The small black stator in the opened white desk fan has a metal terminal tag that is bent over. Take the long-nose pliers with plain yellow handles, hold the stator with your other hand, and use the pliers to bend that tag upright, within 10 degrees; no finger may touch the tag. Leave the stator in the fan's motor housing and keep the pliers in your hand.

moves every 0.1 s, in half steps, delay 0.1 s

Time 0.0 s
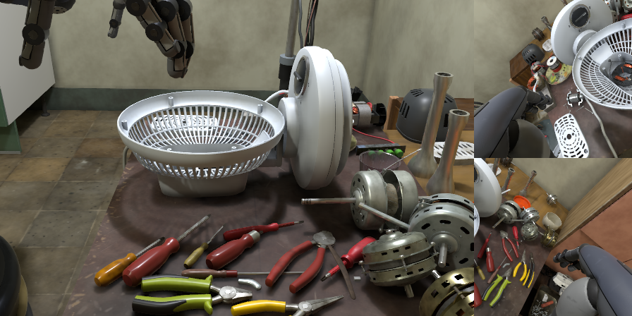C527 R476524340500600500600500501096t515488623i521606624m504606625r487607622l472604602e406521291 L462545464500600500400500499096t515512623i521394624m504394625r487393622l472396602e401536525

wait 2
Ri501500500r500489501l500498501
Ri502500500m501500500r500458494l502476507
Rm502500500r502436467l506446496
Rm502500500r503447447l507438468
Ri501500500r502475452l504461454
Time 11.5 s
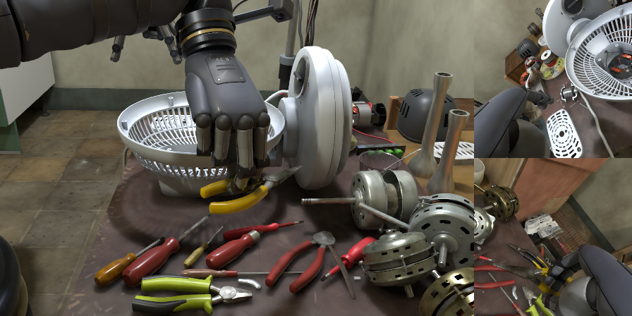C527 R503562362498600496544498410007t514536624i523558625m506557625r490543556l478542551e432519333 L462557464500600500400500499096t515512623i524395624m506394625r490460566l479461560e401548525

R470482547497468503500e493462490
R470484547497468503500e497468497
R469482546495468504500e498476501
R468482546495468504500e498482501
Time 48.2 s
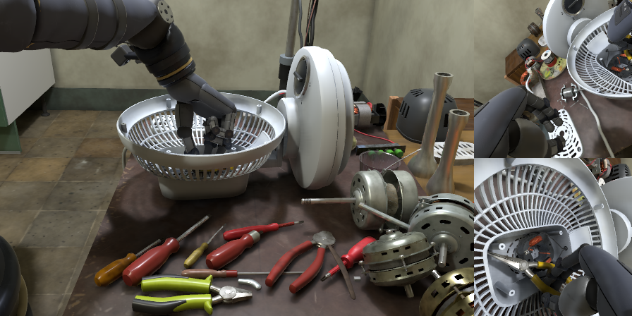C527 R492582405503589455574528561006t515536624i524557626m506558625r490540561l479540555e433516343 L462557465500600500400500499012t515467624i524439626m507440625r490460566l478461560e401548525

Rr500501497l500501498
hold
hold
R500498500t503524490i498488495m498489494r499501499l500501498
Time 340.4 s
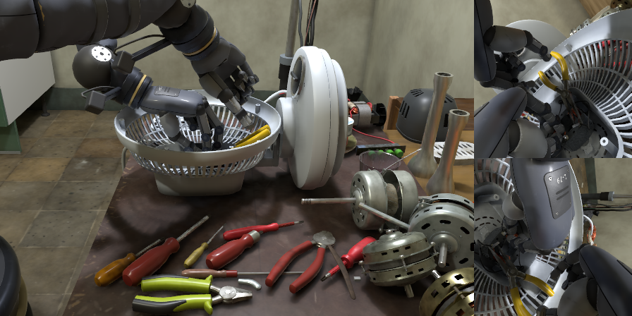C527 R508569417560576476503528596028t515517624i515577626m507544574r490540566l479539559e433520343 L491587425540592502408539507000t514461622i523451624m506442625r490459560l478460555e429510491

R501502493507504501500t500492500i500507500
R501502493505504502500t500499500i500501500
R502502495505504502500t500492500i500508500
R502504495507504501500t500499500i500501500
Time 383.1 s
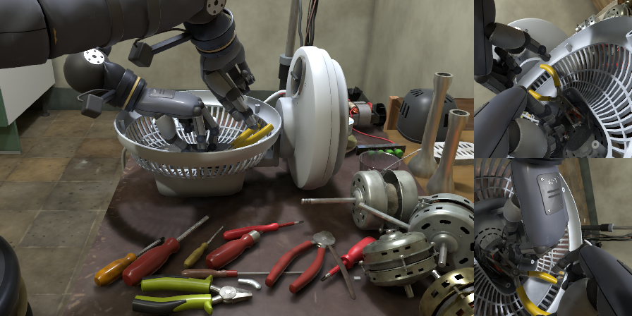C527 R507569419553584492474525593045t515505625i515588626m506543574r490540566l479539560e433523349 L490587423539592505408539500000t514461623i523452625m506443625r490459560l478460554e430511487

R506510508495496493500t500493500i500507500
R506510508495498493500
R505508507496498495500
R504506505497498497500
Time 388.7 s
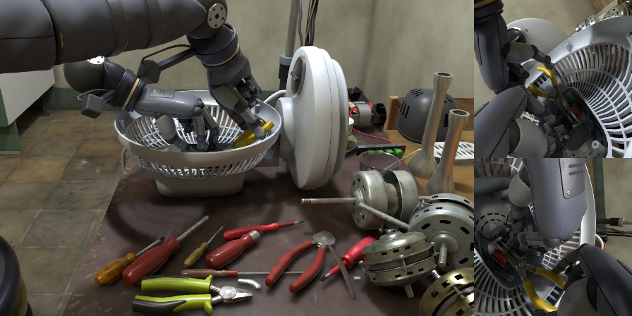C527 R511574420558580486479532592035t515513624i515581625m506544566r490541559l479540554e433525354 L490587423539592505408539500000t514461623i523452625m506443625r490459560l478460554e430511487

hold
Rt500505500i500496500
Rt500501500i500498500
Rt500499500i500501500
Rt500498500i500502500
Rt500498500
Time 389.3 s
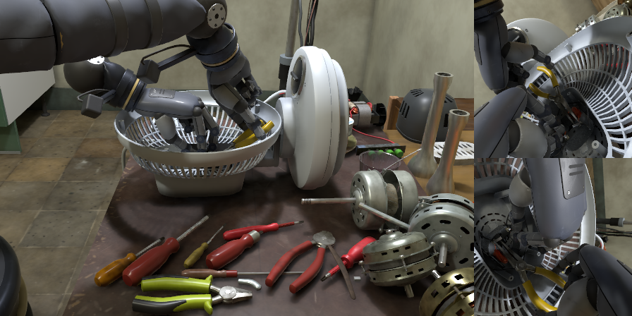C527 R511575419558580486479532592038t515511624i515584625m506544566r490541559l479540554e433525354 L490587423539592505408539500000t514461623i523452625m506443625r490459560l478460554e430511487

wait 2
R503504501496502500500m500499504r500500502l500500502
R503504501493504499500m500499505r500498503l500499504
R503504503492506497500m500499505r500498503
R503504501494504496500m500500503r500499503
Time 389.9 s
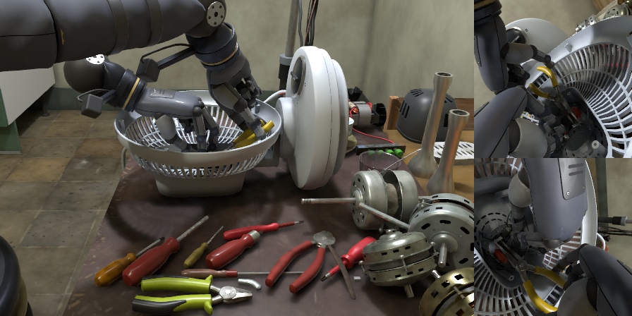C527 R511575419559579482481535592038t515510624i515584625m506543570r490540561l478540556e433524355 L490587423539592505408539500000t514461623i523452625m506443625r490459560l478460554e430511487

Rm500500502l500500501
R503504501498502501500m500500502r500501503l500500501
Rr500500502
Rr500501501
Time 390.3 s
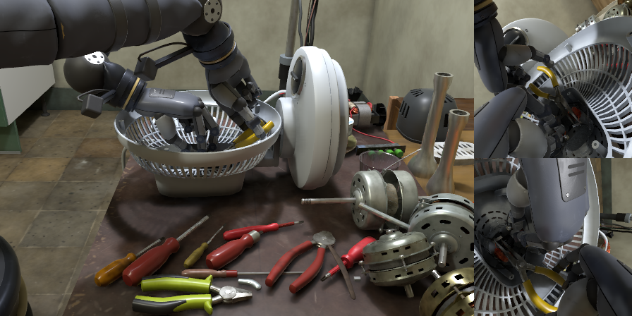C527 R511575420559578479483538591038t515510624i515584625m506543573r491540564l478539558e433524355 L490587423539592505408539500000t514461623i523452625m506443625r490459560l478460554e430511487

Rt500504500i500496500m500500501r500500501l501500501
Ri500495500
Rt500504500i500495500
Rt500501500i500499500
Rt500505500i501495500m500500498r499501499l500500499
Rm500500497r500500497l500500497
Rt500506500i500494500m500500497
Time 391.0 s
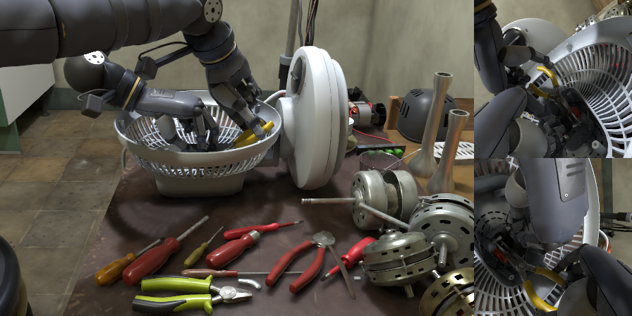C527 R511575420559578479483538591035t515513625i515582626m506543572r490540564l479539558e433524355 L490587423539592505408539500000t514461623i523452625m506443625r490459560l478460554e430511487

Rm500500497r500500497
Ri500494499m500500497r500500497l500500498
Rm500500497l500501498
hold
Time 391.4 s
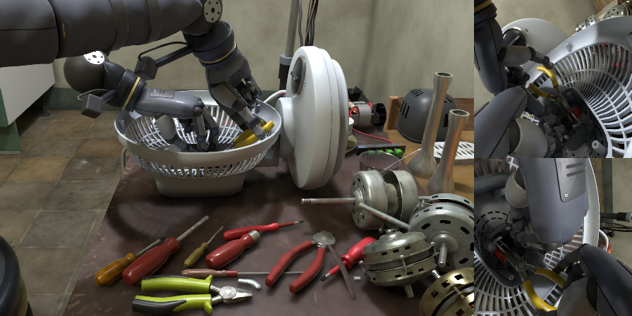C527 R511575420559578479483538591034t515513625i515581625m506543569r490540561l479540555e433524355 L490587423539592505408539500000t514461623i523452625m506443625r490459560l478460554e430511487

Rm500501498r500501498l500501498
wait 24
R502504499503498501500
hold
R504504498503498503500
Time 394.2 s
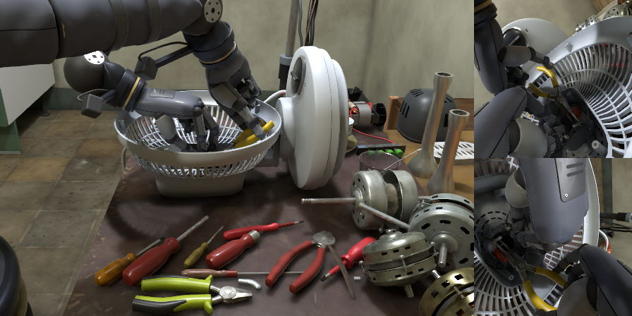C527 R511575420560578480482537591035t515513625i515581625m506544567r490541559l478541553e433524355 L490587423539592505408539500000t514461623i523452625m506443625r490459560l478460554e430511487

R502502499505498502500
R502502499504496500500
R502504499503496501500t501507499i501495500m500500499r499501500
R504504498t500507499i500495500
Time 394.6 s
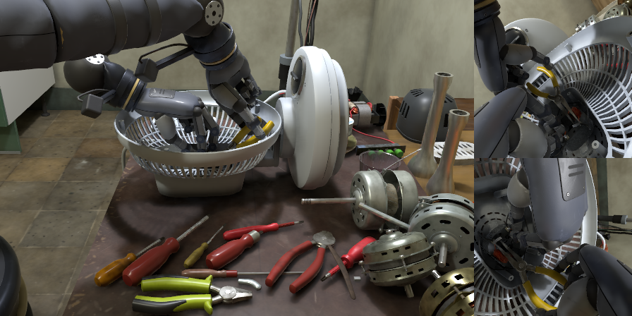C527 R511574419560579484480534592032t515515625i515579625m506544567r490541559l478541553e433525354 L490587423539592505408539500000t514461623i523452625m506443625r490459560l478460554e430511487

hold
Ri500494500
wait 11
Rt500504500i500495500
Rt500502500i500498500
Rt500499500i500501500
Rt500499500
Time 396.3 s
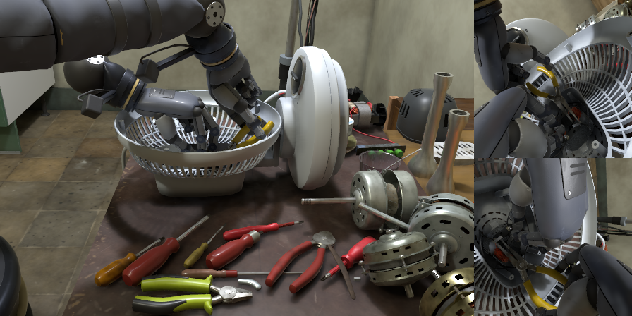C527 R511575419559579484480534592033t515515624i515580625m506544566r490542559l478541553e433525354 L490587423539592505408539500000t514461623i523452625m506443625r490459560l478460554e430511487

R503504501
R503504501498502501500t500499500i500501500
Rt500498500i500502500
R503504501497502499500
R502504499497502499500t500498500i500502500
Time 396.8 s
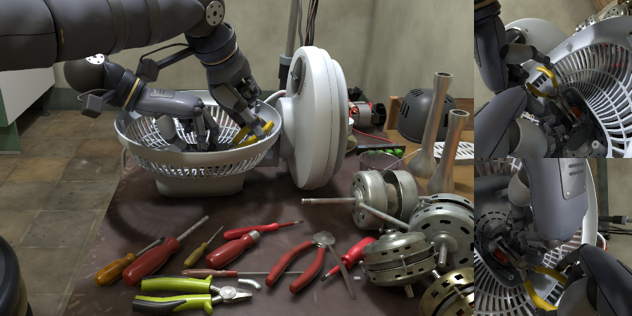C527 R511575419559579483481535592035t515513624i515582625m506544566r490542559l478541553e433524354 L490587423539592505408539500000t514461623i523452625m506443625r490459560l478460554e430511487

Rt500498500
R503502501498502501500i500501500
hold
R501504502
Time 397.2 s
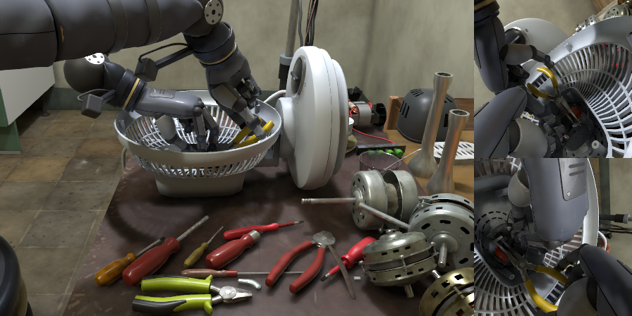C527 R511574419559578481482536591038t515511624i515583625m506544566r490542559l478541553e433524355 L490587423539592505408539500000t514461623i523452625m506443625r490459560l478460554e430511487

hold
hold
hold
R502504499503496501500
